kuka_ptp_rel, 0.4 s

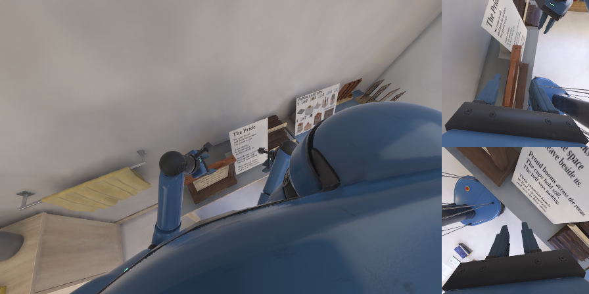R joints 53 -10 118 12 -111 79, 280 -411 198, 12 15 -98, 79 -62 0, 28. L joints -41 7 131 18 -108 138, 359 -112 386, 16 -53 -83, -98 0 -19, 60. Torso joints 832. Base. Camera 91 -32 963, 47 -24 -85, -46 -89 0

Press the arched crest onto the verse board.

L: PTP_REL {A1 -3.91, A2 -0.19, A3 5.76, A4 -5.37, A5 -1.84, A6 0.34}
